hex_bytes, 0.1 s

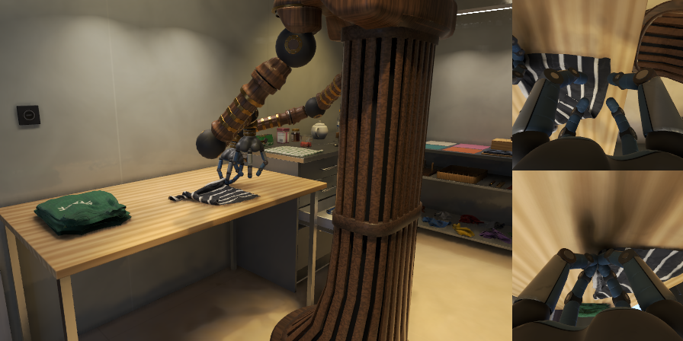R -156 483 1862, -24 94 -25, 5 -24 -97, 1, tips 0 -11 175, 11 0 174, 2 9 174, -10 -2 174. L -30 395 1688, 0 100 0, 100 0 2, 58, tips 0 38 179, 39 0 179, 0 -39 179, -39 0 179. Base. Camera 1319, 0 22 98, 100 0 0

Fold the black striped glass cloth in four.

800800800800800800FFF80080080080080080080080080080080080080780A873800800800B46800800800800800800800800800800800800800800800
